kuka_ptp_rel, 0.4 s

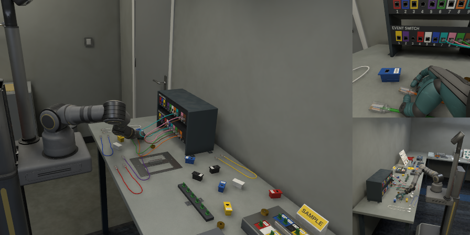R joints 43 75 58 124 11 -41 -19, 487 193 -1, 17 66 -73, 97 -25 0, 12, tips 15 22 91, 14 56 92, 5 36 62. Torso joints 586. Base. Camera -6 -1192 706, 44 82 -36, 89 -45 5

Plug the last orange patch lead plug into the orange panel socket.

GRIP(4.6)
SET_thumb({thumb_x 0.1, thumb_y 4.5, thumb_z 0.0})
SET_index({index_x 1.2, index_y -5.1, index_z -0.1})
